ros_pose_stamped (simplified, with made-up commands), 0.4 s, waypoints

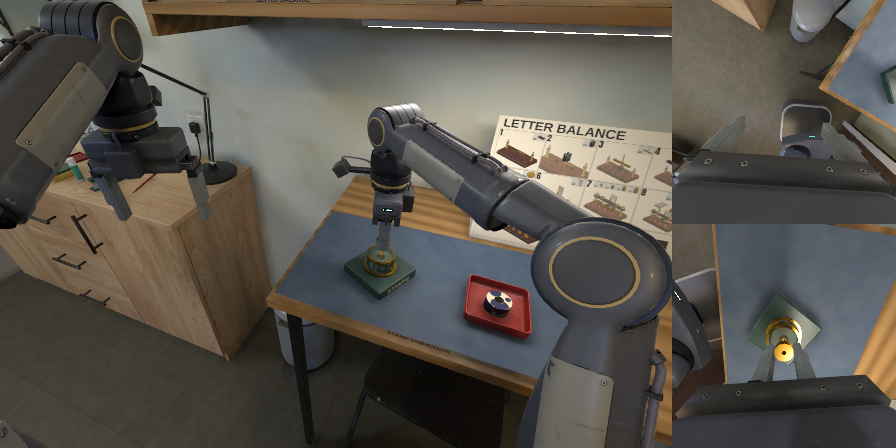R 530 -108 109, 0 0 -100, 98 -19 0, 25. L 453 248 236, 0 0 -100, 0 -100 0, 110. Base. Camera 60 -2 498, 80 -2 -60, -3 -100 0
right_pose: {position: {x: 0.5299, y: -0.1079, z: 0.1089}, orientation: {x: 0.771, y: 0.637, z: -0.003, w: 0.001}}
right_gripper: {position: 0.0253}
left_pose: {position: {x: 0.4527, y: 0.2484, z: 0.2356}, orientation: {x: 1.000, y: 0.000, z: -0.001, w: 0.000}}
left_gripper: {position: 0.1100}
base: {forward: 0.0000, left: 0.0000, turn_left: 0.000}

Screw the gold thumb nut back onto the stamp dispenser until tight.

right_pose: {position: {x: 0.5301, y: -0.1067, z: 0.1011}, orientation: {x: 0.771, y: 0.637, z: -0.003, w: 0.001}}
right_gripper: {position: 0.0193}
left_pose: {position: {x: 0.4530, y: 0.2483, z: 0.2355}, orientation: {x: 1.000, y: 0.000, z: 0.000, w: 0.000}}
base: {forward: 0.0001, left: 0.0000, turn_left: 0.000}
